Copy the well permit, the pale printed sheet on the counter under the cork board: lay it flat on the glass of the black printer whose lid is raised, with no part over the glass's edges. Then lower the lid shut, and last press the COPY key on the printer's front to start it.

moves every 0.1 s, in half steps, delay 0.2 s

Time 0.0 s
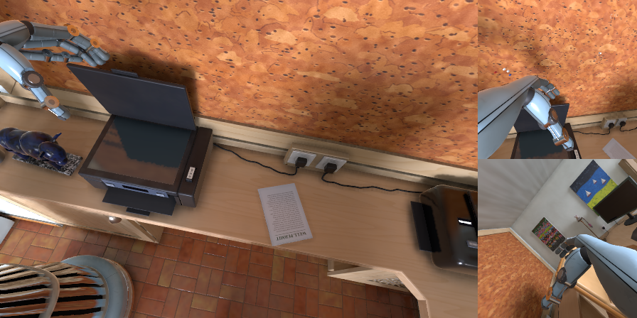C560 R465563201540504592591487461108t516523626i525655627m507655627r489656622l472656603e373627150 L441573329565575490485500401108t516477626i525345627m507345627r489344622l472344603e354534348

hold
Li499500500m500502500
Li497500500m499522502r500512503l500503502
Li494500500m498556491r499548501l502530515
Li493500500m500572471r500579477l507571508
Lm502559455r501574450l509587472
Li497500500r501542453l504559448
Lr501512477l502522458
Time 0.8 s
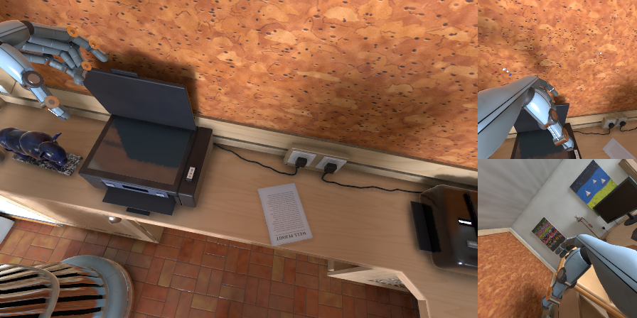C560 R465563201540504592591487461108t516523626i525655627m507655627r489656622l472656603e373627150 L441573329565575490485500401082t516477626i518345627m505413609r488412612l477399618e354534348

Lm500503495r501501496l501503482
Lm500501498r501501497l501500493
Lr501501497l501499495
Ll501499496
R500492500 L504504502500502503500r500500498l501500498
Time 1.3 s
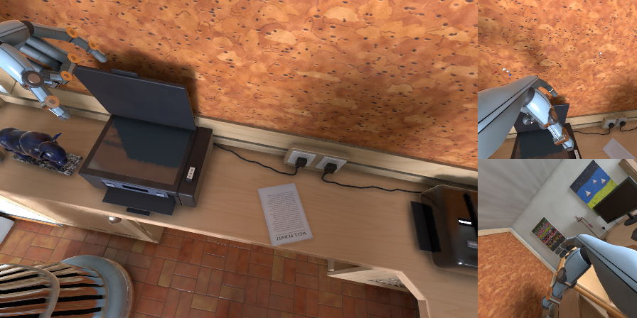C560 R465563201540504592591487461108t516523626i525655627m507655627r489656622l472656603e373627150 L441573329565575490485500401073t516477626i516345627m507431582r490436575l479440566e354534348

R500482500 L510510504503506506500
R500472500 L521524510505514514500
R499464499 L534536515508522523500
R499464499 L539542518508528526500
R500470500 L542546518508528528500
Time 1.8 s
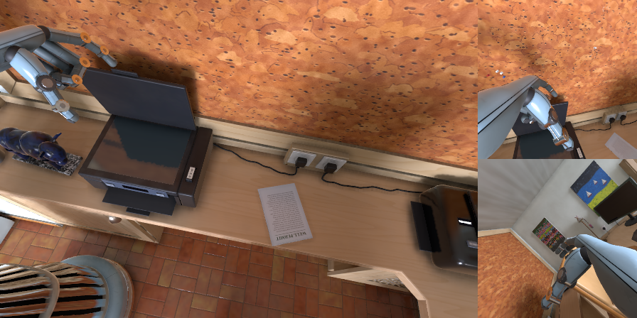C560 R465558201540504592591487461108t516523626i525655627m507655627r489656622l472656603e375625150 L444577330558581487477501403073t516477626i516345627m507431582r491437572l479439563e354534348

R499480501 L534538515508524523500
L521528510505516514500
L510514504503510509500
hold
hold
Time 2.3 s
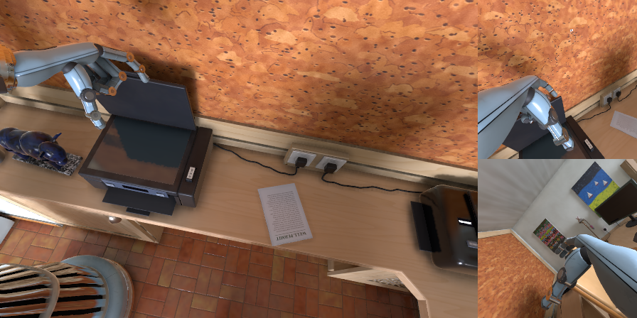C560 R465553201540504592591487461108t516523626i525655627m507655627r489656622l472656603e379621150 L451587334537591482458500409073t516477626i516345627m507431582r491437572l479439563e356536349

hold
L500500500
L499502499497498500500
L502508496492498500500
L506516489483498500500
L508524482473496501500
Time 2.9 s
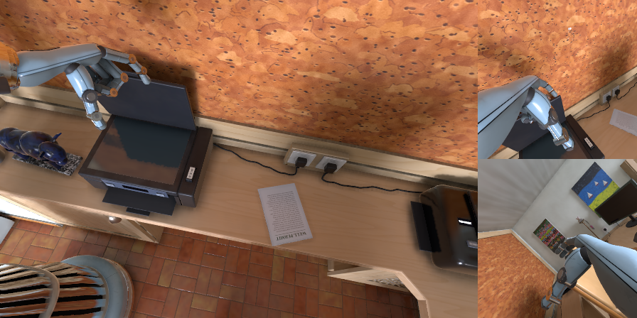C560 R465553201540504592591487461108t516523626i525655627m507655627r489656622l472656603e379621150 L452588334536591481457498410073t516477626i516345627m507431582r491437572l479439563e356536349

L510530476463492502500
L514534468455490502500
L517534459445488500500
L520532448436484500500
L526524440431480500500
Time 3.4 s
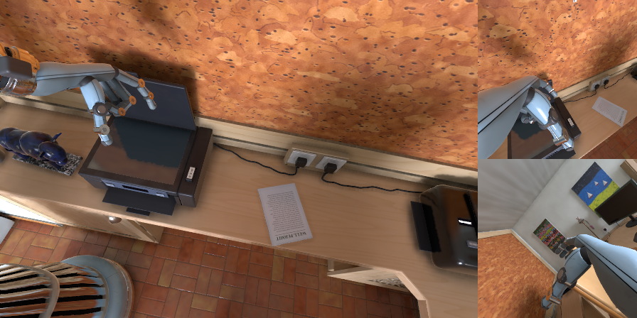C560 R465553201540504592591487461108t516523626i525655627m507655627r489656622l472656603e379621150 L455595326538581454463468413073t516477626i516345627m507431582r491437572l479439563e358540351

L534516434424478501500
L541504430415472501500
L551488429409466501500
L560472432405462502500e530528502
L571456444399458505500e531520498
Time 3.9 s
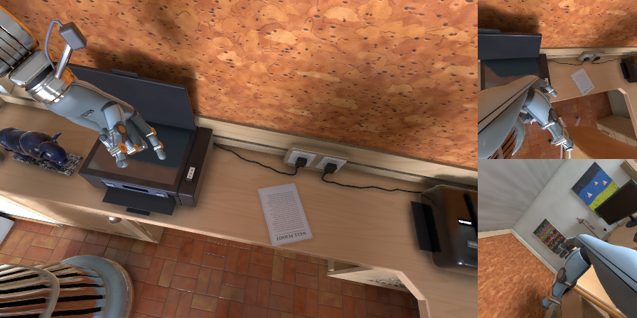C560 R465553201540504592591487461108t516523626i525655627m507655627r489656622l472656603e379621150 L465597307553533422480415451073t516477626i516345627m507431582r491437572l479439563e363547353

L583442460395452506500
L591438480394448510500
L598436504392444512500e540528492
L604438528392440514500e543518487
L605446549392438517500e546520484
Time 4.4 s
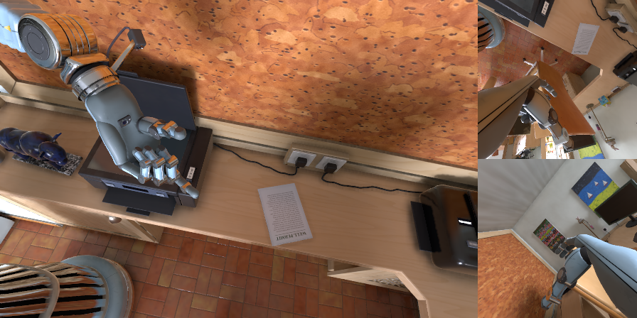C560 R465553201540504592591487461108t516523626i525655627m507655627r489656622l472656603e379621150 L488581297584471454489408538073t516477626i516345627m507431582r491437572l479439563e373556352

L603464568393436521500e546522481
L598484586395434523500e550518477
L588502593398434523500
L574522595402434525500
L560538592405434525500
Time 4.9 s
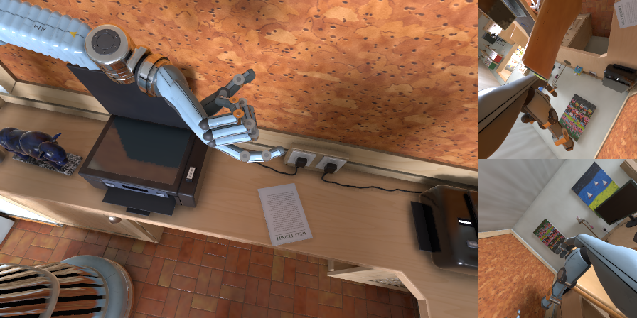C560 R465553201540504592591487461108t516523626i525655627m507655627r489656622l472656603e379621150 L517572318591486539458475587073t516477626i516345627m507431582r491437572l479439563e386561348

L545550585410434525500e546506467
L529560574416436525500e540506467
L514566558422438525500e539504466
L503562544427440522500e535498464
L494560528432444521500e535494464
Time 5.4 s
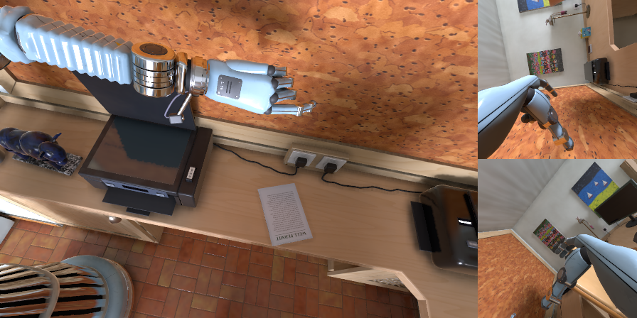C560 R465553201540504592591487461108t516523626i525655627m507655627r489656622l472656603e379621150 L528588343549555567414522545073t516477626i516345627m507431582r491437572l479439563e398563339

L486552514439446520500e532488464
L480548500444450520500e529490464
L479538490450454517500e528492465
L479530484454460516500e522488468
L478520480460464513500e519488474
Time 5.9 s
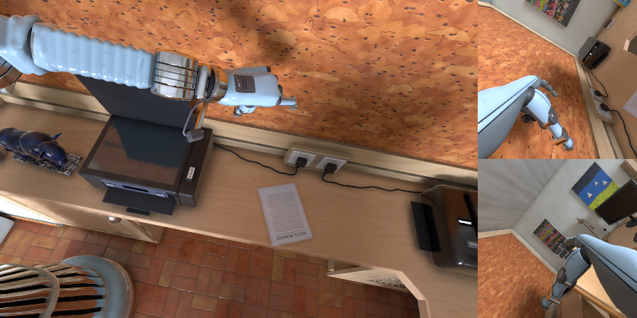C560 R465553201540504592591487461108t516523626i525655627m507655627r489656622l472656603e379621150 L523605346507593535402513484073t516477626i516345627m507431582r491437572l479439563e408561329

L479514478467470512500e516492476
L482512476473476512500e513492476
L486506477477480511500e512494478
L488502481481484507500e509494486
L490500487487488504500e507492490
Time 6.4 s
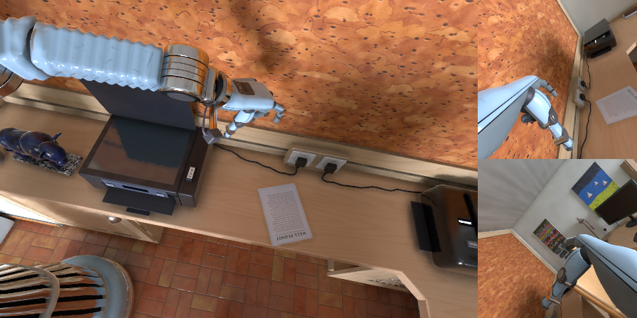C560 R465553201540504592591487461108t516523626i525655627m507655627r489656622l472656603e379621150 L518611338489599501411491455073t516477626i516345627m507431582r491437572l479439563e412558322

L493500493493494504500
hold
hold
hold
hold
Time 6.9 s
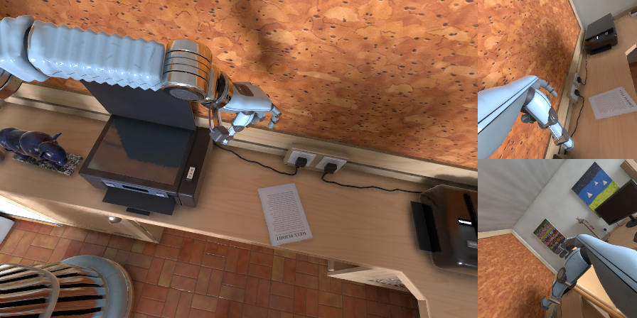C560 R465553201540504592591487461108t516523626i525655627m507655627r489656622l472656603e379621150 L516611336486599492415484450073t516477626i516345627m507431582r491437572l479439563e414557320

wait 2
R500502500 L500504500
R500510500e504516507 L500512500e501522504
R500522500e507530513 L500522500e501538507
R501532499e508540514 L500532500e500546508
R501536499e508546514 L500536500e500550508
R499544499e505552514 L499546499e501556510
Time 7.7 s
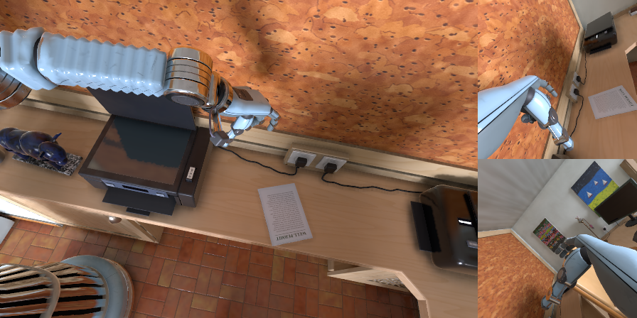C560 R465557201540504592591487461108t516523626i525655627m507655627r489656622l472656603e380624151 L516615336486599492415484450073t516477626i516345627m507431582r491437572l479439563e414562320

R499552501e500556514 L500552500e501560510
R500552500e500554511 L499550501e501556510
R500544500e505548509 L499544501e500550508
R499540499e508544506 L499540499e501548507
R499540499e508544506 L499540499e503548506
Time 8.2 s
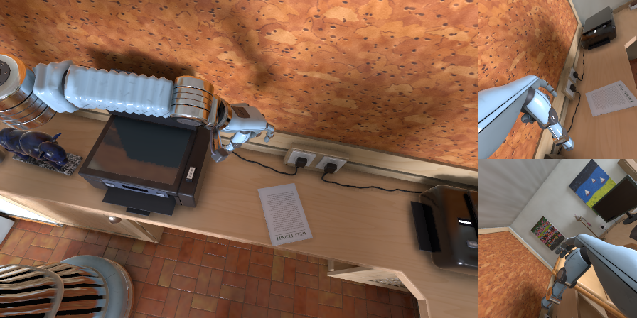C560 R465569201540504592591487461108t516523626i525655627m507655627r489656622l472656603e380639155 L516627336486599492415484450073t516477626i516345627m507431582r491437572l479439563e414577323

R500542500e508546506 L500542500e503548506
R500542500e508546506 L500544500e503550506
R500540500e510544504 L499540499e501548507
R500540500e510544504 L499540499e501548507
R500544500e508546506 L499544501e504550507
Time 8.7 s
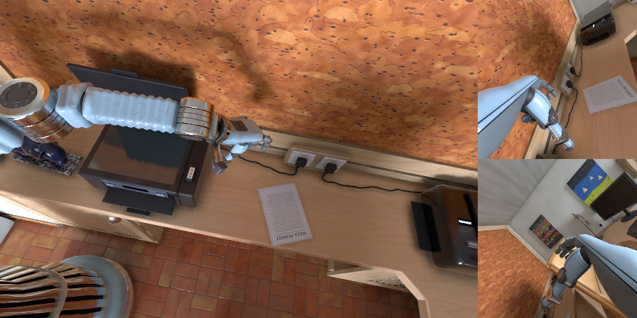C560 R465582201540504592591487461108t516523626i525655627m507655627r489656622l472656603e382652156 L516640336486599492415484450073t516477626i516345627m507431582r491437572l479439563e414590325

R500542500e510546504 L500542500e504550507
R500540500501500501500e511544503 L500540500e504548507
R499542499e510544504 L499542499e504548507
R499542499e507546504 L497542500e503548509
R499538501e510544504 L497538500e504546507
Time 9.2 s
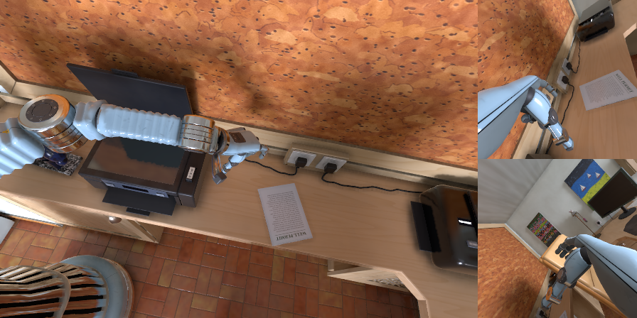C560 R466593201540504592591488461108t516523626i525655627m507655627r489656622l472656603e385665157 L516652335486599492415484450073t516477626i516345627m507431582r491437572l479439563e415604328

R499536501e511542503 L499536499e504546507
R499536499e511542503 L500538500e506546506
R499538499e510544504 L500540500e504546507
R499538501e511542503 L497536500e504544507
R500538500e513542505 L499534499e504546507
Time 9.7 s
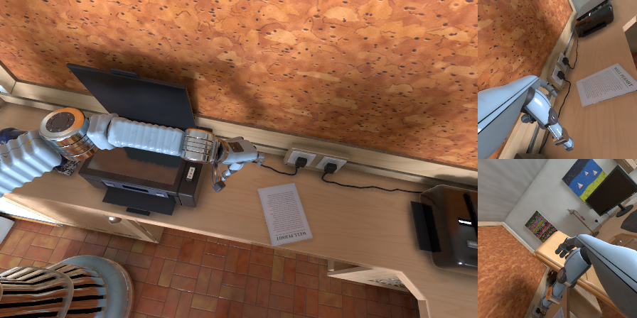C560 R465604201540504592591488461108t516523626i525655627m507655627r489656622l472656603e387677159 L516663335486599492415484450073t516477626i516345627m507431582r491437572l479439563e415617331

R499536499e513544505 L500536500e504548507
R497536500499500499500e514544506 L499536501e504548507
R497530500e518540505 L497530500e504548507
R497522500e525532503 L497522500e504544507
R497512500e518520505 L497512500e503530503
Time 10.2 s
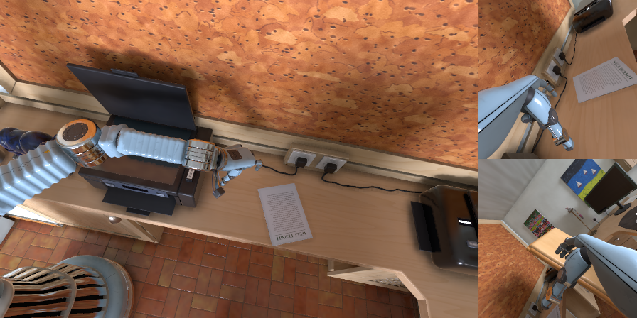C560 R465615201540504592591488461108t516523626i525655627m507655627r489656622l472656603e391689160 L516673336486599492415484450073t516477626i516345627m507431582r491437572l479439563e415630333

R497502500e508508506 Le503516500
L497496500
hold
L501502499
hold
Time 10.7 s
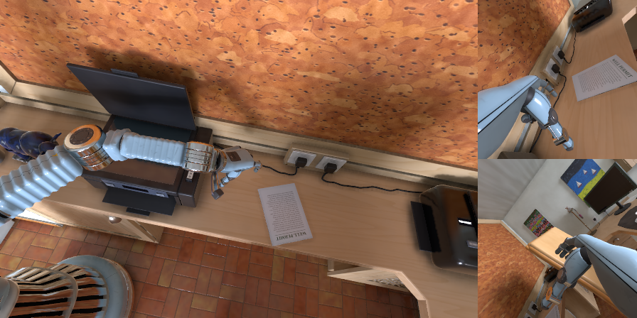C560 R465616201540504592591487461108t516523626i525655627m507655627r489656622l472656603e395693161 L516674336486599492415484450073t516477626i516345627m507431582r491437572l479439563e416637334

L500502500
L506512500
L513524499500502500500
L526542498500506500500
L535558497500508500500
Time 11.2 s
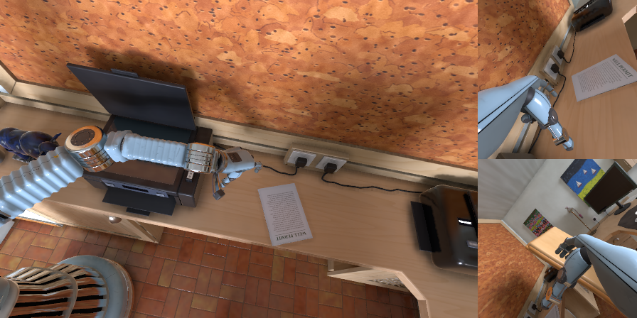C560 R465616201540504592591487461108t516523626i525655627m507655627r489656622l472656603e394693161 L517676336486599492415484450073t516477626i516345627m507431582r491437572l479439563e416637334

L541566497500508500500
L540566495501508499500
L533558497501508499500
L523548498500506497500
L511536500
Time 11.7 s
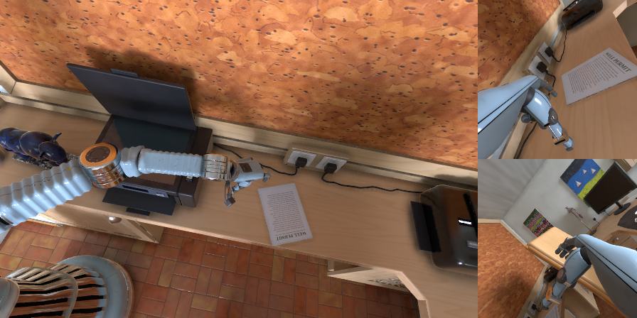C560 R465617201540504592591488461108t516523626i525655627m507655627r489656622l472656603e394693161 L527692335485599493411483457073t516477626i516345627m507431582r491437572l479439563e423644325

L503528500501500499500
L500518500
L500512500
L502504493500506500500
L502502484500512500500
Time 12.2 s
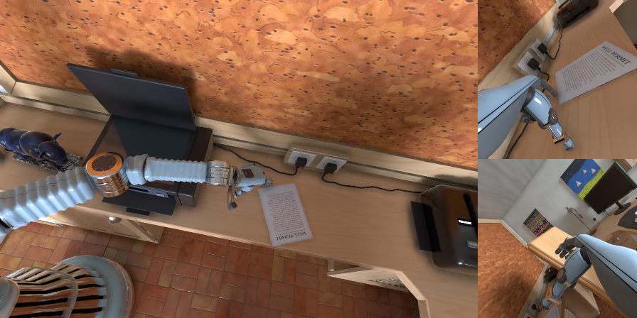C560 R465617201540504592591488461108t516523626i525655627m507655627r489656622l472656603e394693161 L529700335486599493410484458073t516477626i516345627m507431582r491437572l479439563e426648321

L504502472500522500500
L505502462500530500500
L507502458499534501500i501501501
L508500459499534501500
L506502469500526500500i501502501
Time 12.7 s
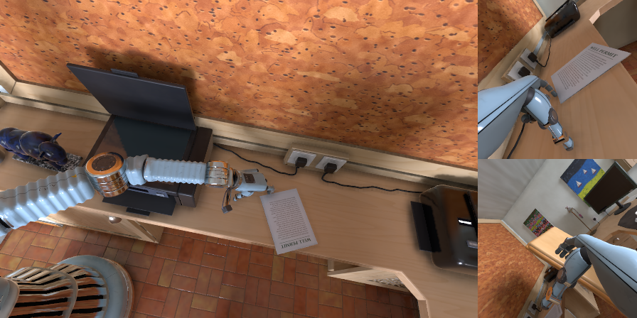C560 R465617201540504592591487461108t516523626i525655627m507655627r489656622l472656603e394693161 L530701330486599496405485473073t516477626i516344627m507431582r491437572l479439563e425649321

L503502480500516500500
L502502490499508501500i501502501
hold
hold
Li502501501
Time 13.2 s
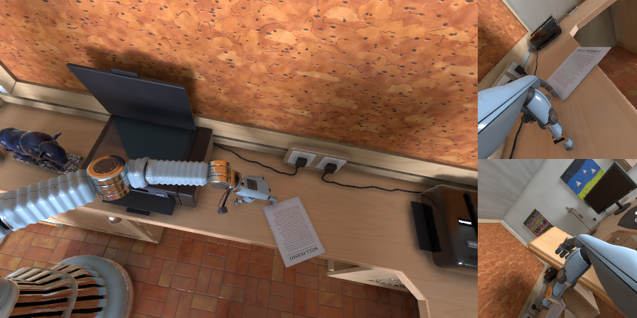C560 R465617201540504592591487461108t516523626i525655627m507655627r489656622l472656603e394693161 L532701323485599499401485493073t516477626i516345627m507431582r491437572l479439563e426650319

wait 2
L497502500
L497500500t500495500i500506500
L497494500t500491502i500512499
L499486499501500501500t500490501i499512500
L500472494506506500500t500490500i499511500
L500464486511512500500t500488500i500512500
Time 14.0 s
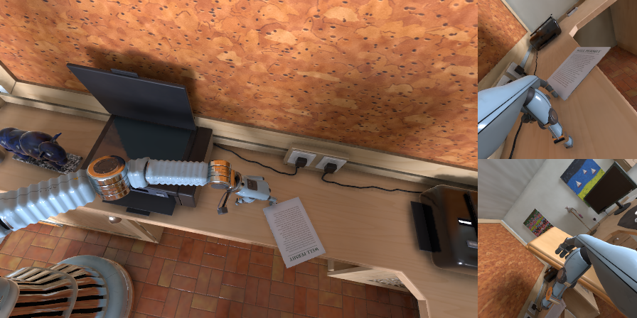C560 R465617201540504592591488461108t516523626i525655627m507655627r489656622l472656603e394693161 L532700322485599499401485493065t516473627i517352628m507431582r491437572l479439563e426650319

L502462476518522499500i500512500
L505460468526530498500i500512500
L504462460531536498500t500495499i500505500
L502468456534538498500t500494500i500504500
L504470455535540497500t500499500i500502500r500500499e504480496
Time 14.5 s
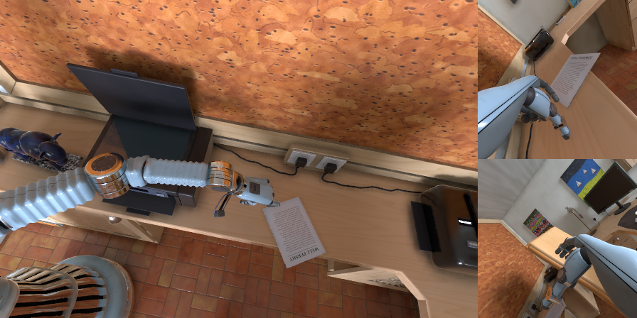C560 R465617201540504592591487461108t516523626i525655627m507655627r489656622l472656603e394693161 L532691318487598515401486506042t516459628i516371627m507431582r491437572l479439563e427646319

L503470453537540498500t500498500i500505500m500501496r500501496l501500496
L501470455535540497500t500496500i500501500m500500499r500500499l501500500
L501476455535540497500t500496500
L504484455537540498500t500496500m500500501
L503492451537540498500t500496500i500499500
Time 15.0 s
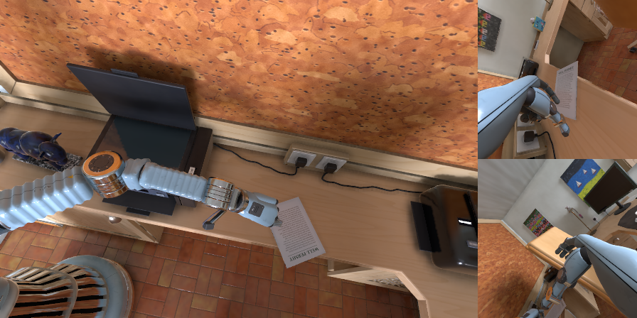C560 R465617201540504592591488461108t516523626i525655627m507655627r489656622l472656603e394693161 L534682307502587550409481537035t516455628i516377627m507431580r491438570l480439561e428641318

L503502448537538498500t499496500
L504510446540536498500t499501500
L504514446540538498500t499499500i500503500m500501498r500500498l500500499
L503514445540538498500t500497500i500499500m500501500r499500500l500500501
L503514448538536497500t500498500i500502500m500501499r500500499l501500499
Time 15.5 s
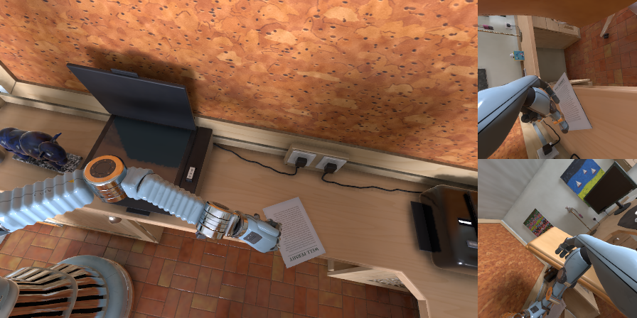C560 R465617201540504592591488461108t516523626i525655627m507655627r489656622l472656603e394693161 L536680295526564573427464558031t516450628i516375627m507430581r491437572l480439562e431641314

L503518448538536497500t500498500m500501496r500500497l501500497
L502520456540536498500t499500500i500501500m500501500r500499500l501500500
L501524460541536500500t500498500i500498500r500500501
L501528466541536500500
L501532472541536500500
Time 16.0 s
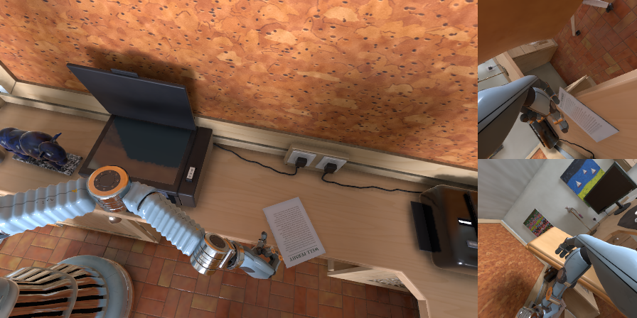C560 R465617201540504592591488461108t516523626i525655627m507655627r489656622l472656603e394693161 L539684281554533577447442562029t517449628i516377627m507431580r491437570l479439560e433643308

L499534479541534500500
L499536482541534500500
L499536482542534498500e504504490
L500534483542534498500
L502534490541534500500
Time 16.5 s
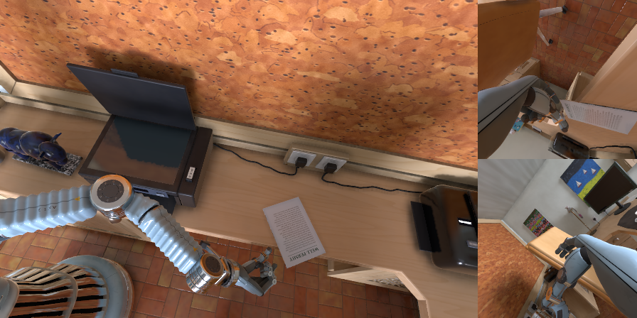C560 R465617201540504592591488461108t516523626i525655627m507655627r489656622l472656603e394693161 L540691273578505562466419549028t517448628i516375627m507431581r491437571l480439562e435645304

L504534499541534500500
L507536507542532501500
L508534514542532501500
L507528519537528501500
L507522521531524501500
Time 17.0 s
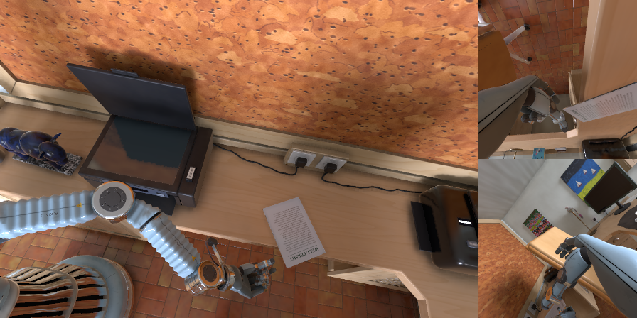C560 R465617201540504592591488461108t516523626i525655627m507655627r489656622l472656603e395693161 L542700270594484531477405521028t517448628i516375627m507431581r491437571l480439562e435647302

L507516516523518501500
L504510510514510500500
L500504503508504500500
hold
hold
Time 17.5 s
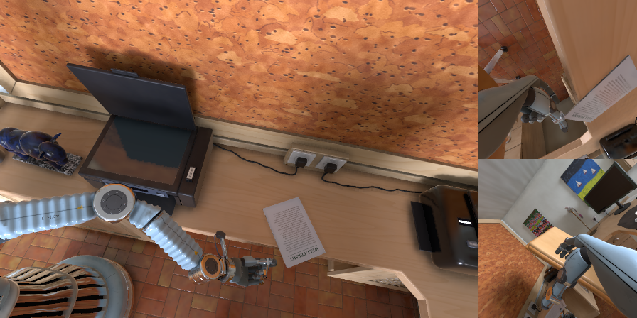C560 R465617201540504592591488461108t516523626i525655627m507655627r489656622l472656603e395693161 L544706273598480507480402500028t517448628i516375627m507431581r491437571l480439562e435649302

L500500500
hold
L501500501t499496500i500505500
L508498506
L518498513i500505500
L529500519t500497499i500505500
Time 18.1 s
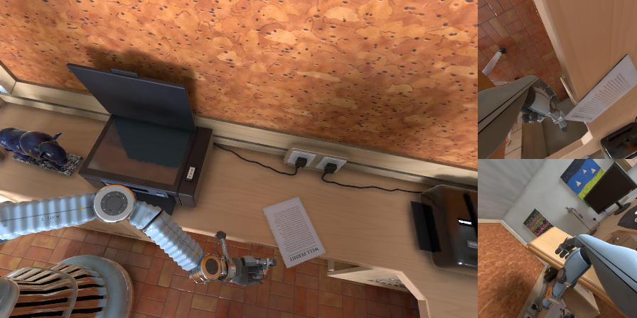C560 R465617201540504592591488461108t516523626i525655627m507655627r489656622l472656603e394693161 L545706273598480506480402499026t517446628i516377627m507431581r491437571l480439562e435649301

L533500521i500505500
L531500518t500497499i500505500
L524498513499500499500t499495500i500505500
L517498509t499495500i500505500
L511498506t499495499i500505500
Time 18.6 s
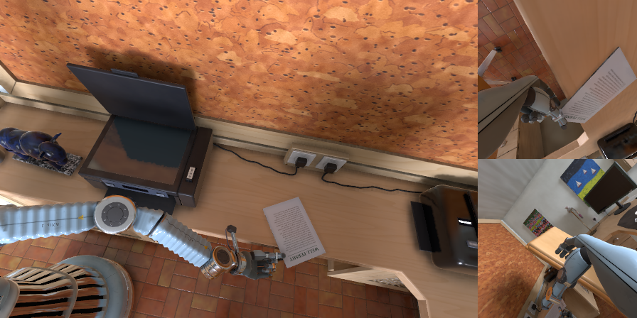C560 R465617201540504592591488461108t516523626i525655627m507655627r489656622l472656603e395693161 L553706278598480506480402499018t517442627i516385627m507431581r491437571l480439562e436650295

Li500505500
L501500501t499496499i500505500
Lt499495499i500505500
Lt499495500i500505500
Lt499495501i500505500
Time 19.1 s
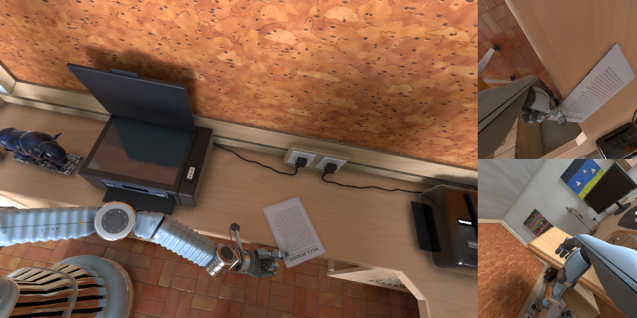C560 R465617201540504592591488461108t516523626i525655627m507655627r489656622l472656603e394693161 L555706279598479506479402499009t517437627i516392628m507431581r491437571l480439562e437652292

Lt499495502i500505500
Lt499493499i500505500
Li501505500
Lt499494499i501505500
Lt498496500i501505500
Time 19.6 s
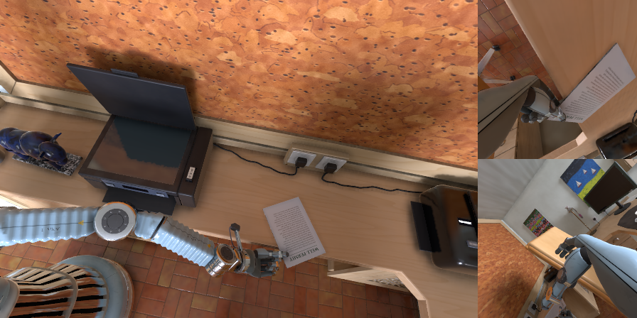C560 R465617201540504592591488461108t516523626i525655627m507655627r489656622l472656603e394693161 L555706279598479506479402499000t518426627i517397628m506433582r491437571l480439562e437652292

Lt498496500i500506500m501498500
Lt498500499
Lt499496498i500501499m499500500
Lt499496499i501502499m499500497r499500498l501500499
Lt499490496i502510496m500500496r499500497l501500497
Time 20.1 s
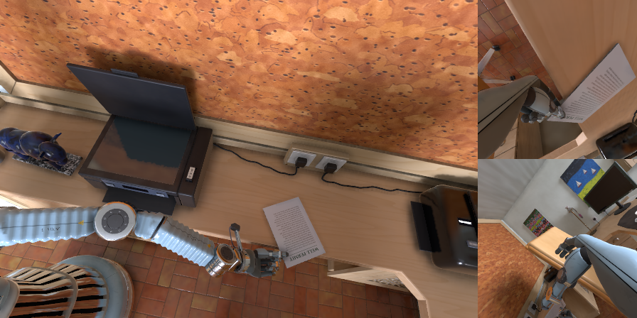C560 R465617201540504592591488461108t516523626i525655627m507655627r489656622l472656603e394693161 L555706279598479506479402499000t519421626i517402628m507432582r491437571l480439562e437652292

Lt500483493i503519493m501501496r500500496
Lt500479490i504523491m501501496r500500496l501500497
Lm501501496r500500496l501500497
L500498500r500500496l501500497
L500494500m501501496r500500496l500500497
